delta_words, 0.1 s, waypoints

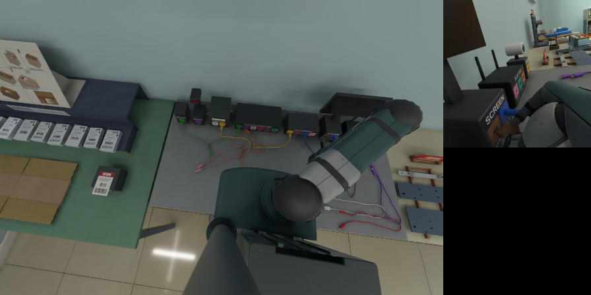R 584 857 372, 15 60 79, 98 -1 -18, 6, tips 16 32 124, 15 61 125, 6 45 62. Base. Head 9 69. Camera 903, 0 93 36, 100 0 0

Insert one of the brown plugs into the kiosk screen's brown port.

R right 1 away 4 tipnear 1 close 6t502519494i503481493m500500500 B500500500
